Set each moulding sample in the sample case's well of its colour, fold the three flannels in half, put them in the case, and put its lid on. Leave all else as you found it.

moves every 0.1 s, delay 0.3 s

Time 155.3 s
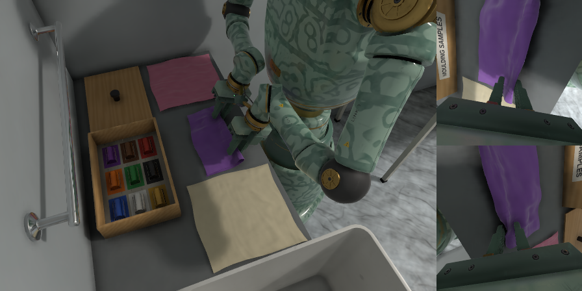C554 R501690420460591487414458471029e518643500 L512690384459591487586542528029e563629326

R509500503503500492503 L509500504503500492503
R510499503503500493500 L509499504503500493500
R510498503502500494503 L510498504502500494503
R509497504502500495500 L509497503501500494500
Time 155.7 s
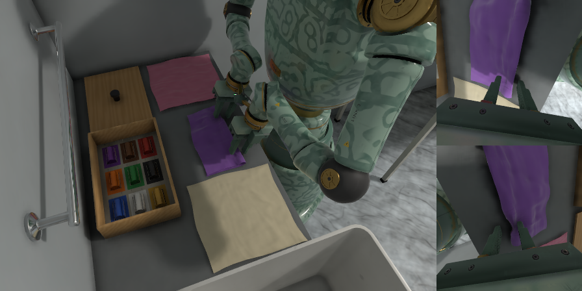C554 R505690422470595490410468470037e519644500 L516690386470595490590532529037e562628326

R507494504502500495505 L507494503502500495504
R504489502501500495500 L504489502502500495500
R501482502501500495505 L501483502501500495506
R499474502502500496500 L498474503501500495500
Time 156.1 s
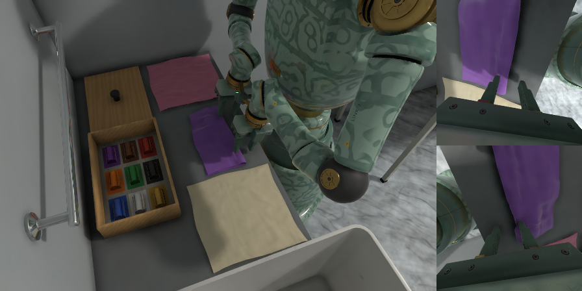C554 R509689423478597493408477469045e521644499 L520689387479597493593523530044e562628326

R497470502502500496500 L497470503501500496500
R497480501 L498479501
hold
R500499500
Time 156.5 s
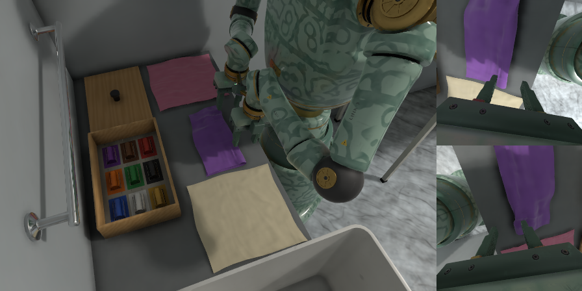C554 R508678424486599495406486468050e526646495 L520678388486599495594515531050e557625325

hold
hold
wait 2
L500500501
hold
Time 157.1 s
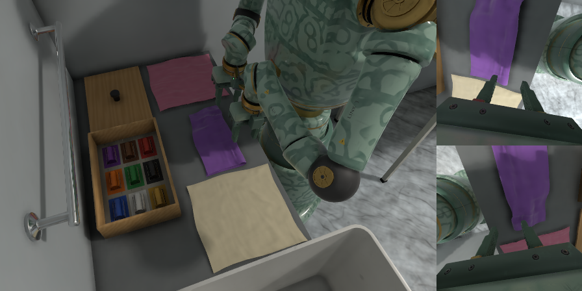C554 R508677424487599496406486469050e527646494 L520677388487599495594514531050e556625324

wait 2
R499500500
R492499501500500501500
R480497503500500503500e499500499
R467496506501501506500e505502496
R456496511502501507500e508502495
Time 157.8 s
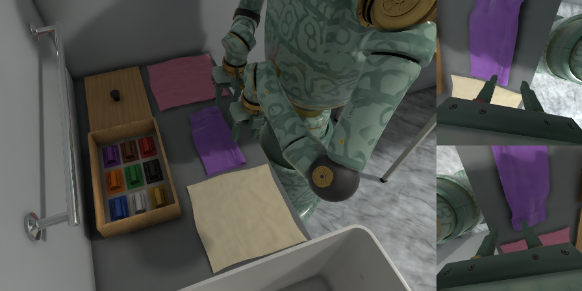C554 R508677424487599496406486468050e526646494 L520677388486599495594514531050e556625325

R447496521504501508500e509502494
R443498534508502508500e511502494
R444500547511503507500e512502494
R449502559514503505500e513502494
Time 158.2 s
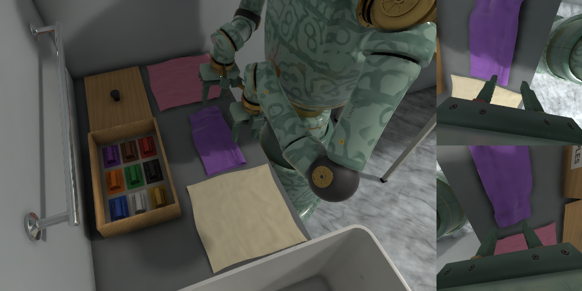C554 R494676427480598497407480469050e528647493 L520677388486599495594514531050e556625325

R458504570516502502500e513502495
R471507576517502499500e514502496
R484508576517503496500e513501497
R495509570516503494500e512501497
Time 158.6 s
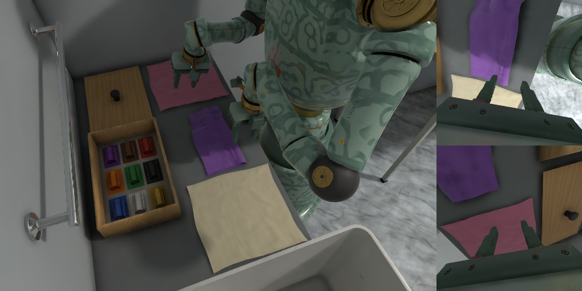C554 R471676446472595512408476469050e532648490 L519677388486599495594514531050e556625325

R502507560514502493500e510501497
R506506546511501493500e509500497
R506503530507501495500e506500499
R504501514e503500500
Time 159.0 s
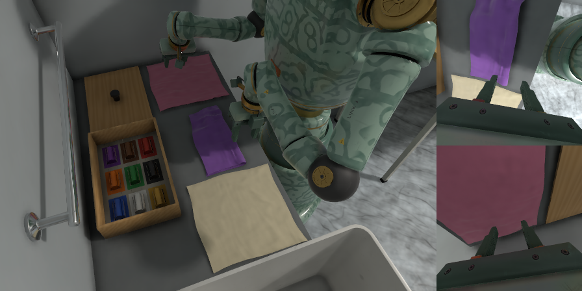C554 R462680480479591537406491468050e539648488 L520677388487599495594514531050e556625325

Re501500500 L500500500
hold
hold
R500500501500500500504 L498500503501500500504
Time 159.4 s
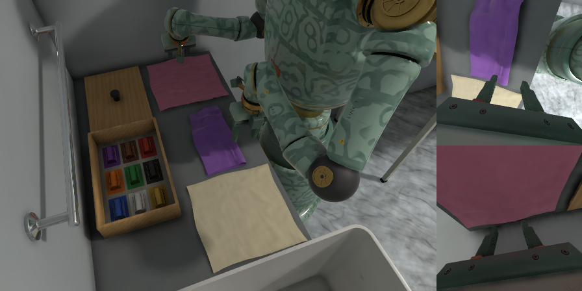C554 R464681491485589544405500469050e540648488 L520677388487599495594514531050e556625325

L487500519505500500500
R500500500500500500506 L474500536509500500503
L469500544510501500500
R500500500500500500503 L470499543510501500503
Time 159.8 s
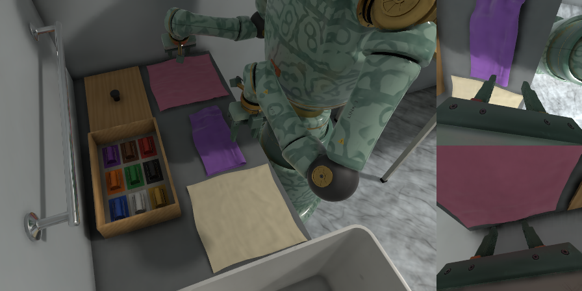C554 R464681491485588544405500469054e540648488 L518677390487599497594514531054e556625325

L472500541510501501500
L473500540510501501500
L474500538509501501500
R500501501500500500504 L475501536509500501503
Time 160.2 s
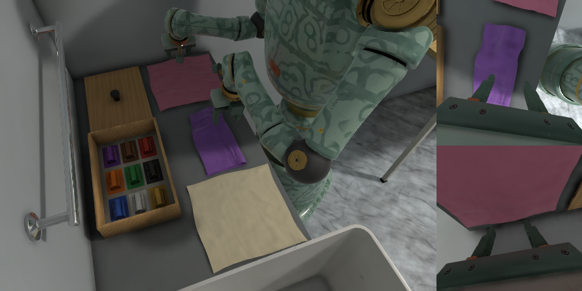C554 R464681491485588544405500469060e540648488 L506677408487599511594509532060e546628336

L477501534508500501500
L479501533508501501500
L480501532508501501500
R500501500 L482502530507500501500
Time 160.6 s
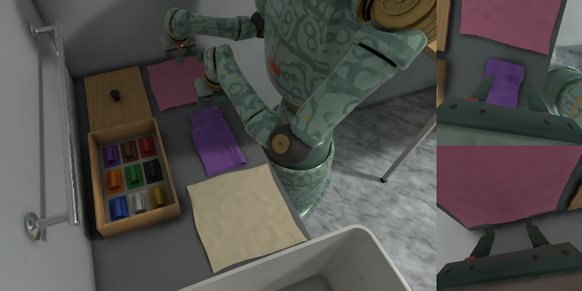C554 R464682492485588545405500469064e540648488 L494678424487596524595505532063e540630348

R500502501 L483504528506500501500
R500502502 L484506526506500501500
R500502502 L485508525506500501500
R500503502 L486509523506500501500
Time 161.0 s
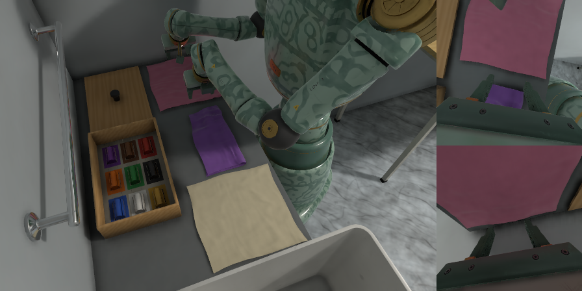C554 R464682492485588544405500469064e540648489 L485679439486593535595502531063e535630361

R500504502 L487509522505499501500
R499503501 L489509519504499501500
R500502501 L493506511503500501500
L498502503
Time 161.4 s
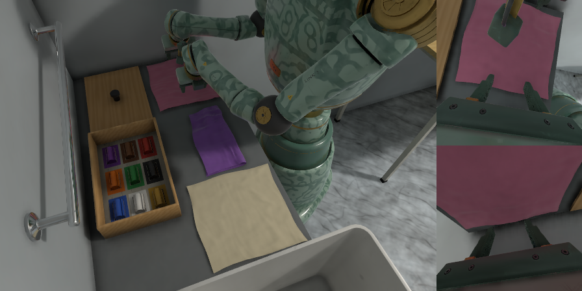C554 R464684492485588544405500469064e540648490 L479682448486590542595500531063e533630368

hold
hold
hold
R499507500 L500508500
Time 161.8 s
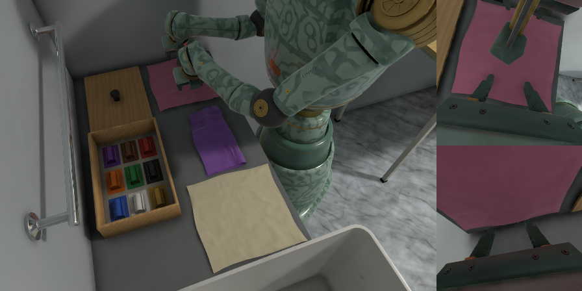C554 R464684493485588544405500469064e540648491 L477684452485588545595500532063e533629374

R499515500 L500516499
R500516501 L500516500
R500512501 L500512500
R500508500 L500508499
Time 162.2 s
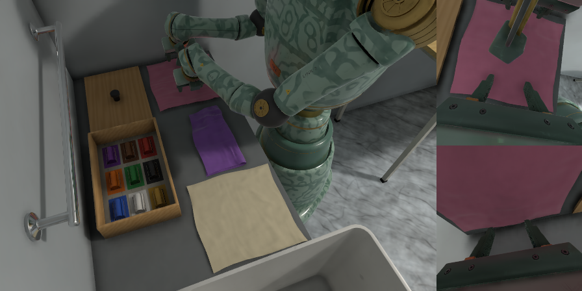C554 R464687493485588545405500469064e540648491 L477687452485588545595500532063e533630374

R500506499 L500506499
R500504500 L501504500
R500503500 L501503500
R500502500 L500503500
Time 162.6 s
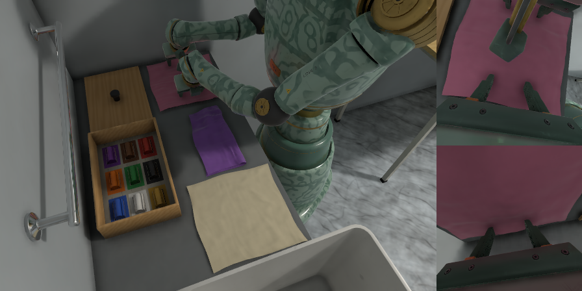C554 R463692493485588545405500469064e539648494 L476692452485588545595500532063e534630376

hold
hold
R500501500500499500492 L500502500500500499492
R501502500
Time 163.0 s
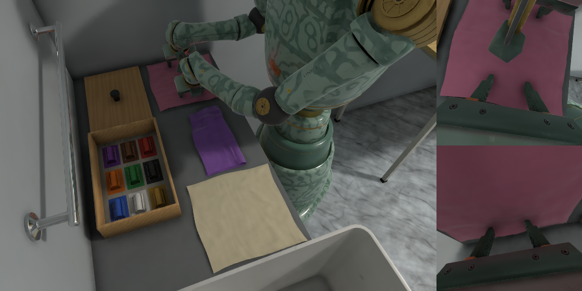C554 R463693493485588545405500469064e539648494 L477692452485588545595501531063e534630376

L501502500500500500497
R501502500500500499495
L501502500500500499497
hold
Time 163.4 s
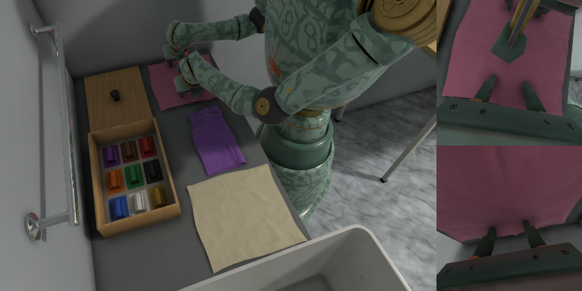C554 R463693493484588545405500468057e539648495 L476692452485588545595500531053e534630376

hold
R500502500499500500492 L501503500500500500492
hold
R501502500500500499496 L501503500500500499497
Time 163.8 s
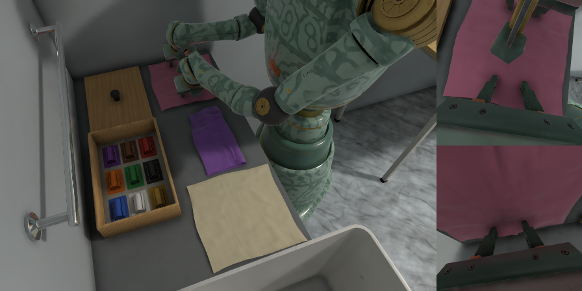C554 R463693493485588545405500468052e539648495 L476692452485588545595500531050e534630376

hold
R500502500500500500497
hold
hold
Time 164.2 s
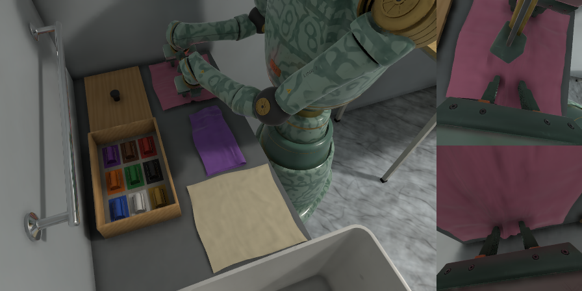C554 R463693493485588545405500468041e539648495 L476692452485588545595500531040e534631376

R500502500499500499492 L501503500499500499492
hold
R501502500500500500497 L501503500500500499496
R501502500500500500500
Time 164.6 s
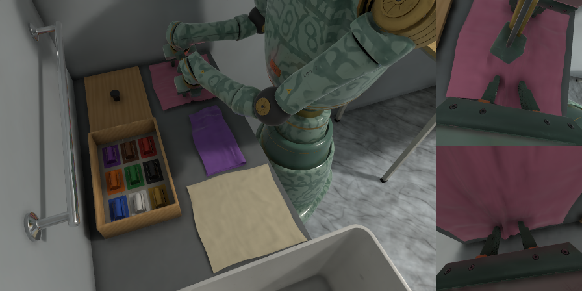C554 R463693493485588545405500468030e539648495 L476693452485588545595500531032e534631376

hold
R500502500499500499492 L501503500500500500492
hold
R500502500500500500496 L501503500500500499495
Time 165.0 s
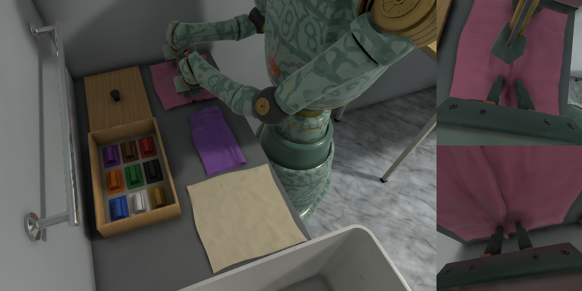C554 R463693493485588545405500468028e539648495 L476693452485588545595500531028e534630376

hold
hold
R501502501499500500493 L501503500499500500493
hold
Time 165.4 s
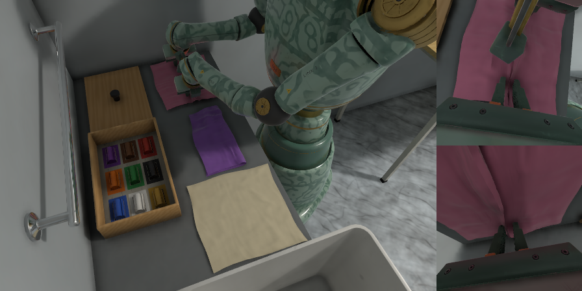C554 R463693493485588545405500468017e539648494 L476692452485588545595500531016e534630376

R500502500500500500497 L501503500500500499497
hold
L501503500500500500505
L501503500499500500500
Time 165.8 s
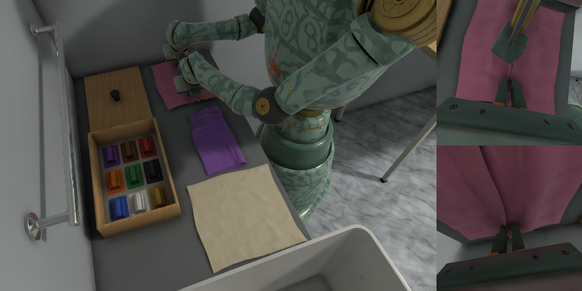C554 R464693493485588544405500468007e540648495 L476693452485588545595501531003e534630376

R499502500500500500497 L501503499499500499497
hold
hold
hold
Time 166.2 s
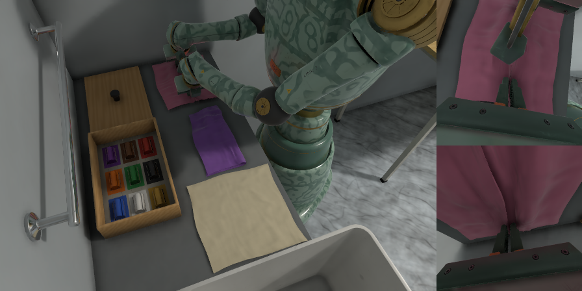C554 R464693493485588545405500468003e540648495 L476693452485588545595500531006e534631376

R500502501499500500497
L500503500500500500497
hold
hold
